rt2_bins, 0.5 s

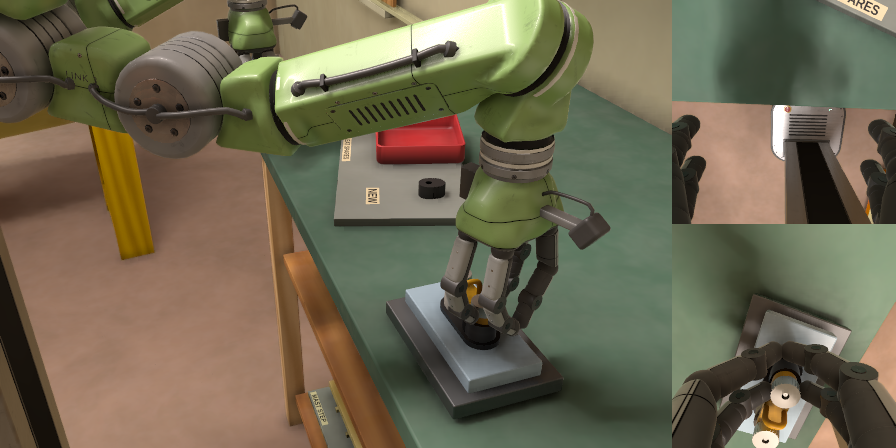R 462 -457 82, 0 0 -100, -93 -37 0, 0, tips 18 -8 146, 18 5 146, -18 19 147, -18 -17 147. L 356 155 96, 0 0 -100, 0 -100 0, 126, tips 18 74 147, 18 -74 147, -18 -74 147, -18 74 147. Base. Camera 168 -927 491, 24 83 -50, 95 -30 -3

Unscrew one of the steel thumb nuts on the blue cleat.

0 130 128 127 128 128 157 255 128 128 128 128 128 128 128 128 128 128 128 128 128 128 128 128 128 128 0 128 128 128 128 128 128 128 128 128 128 128 128 128 128 128
